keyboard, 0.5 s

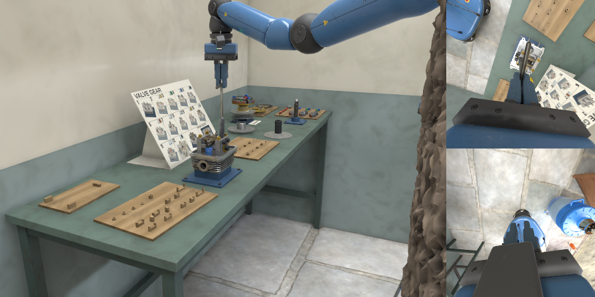R 777 388 1421, 0 100 0, 99 0 -12, 16. L -6 169 1224, 0 100 0, -98 0 20, 8. Base. Camera 484, 0 30 95, 100 0 0

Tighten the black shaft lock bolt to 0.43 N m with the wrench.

R> x1 L> e61 x8
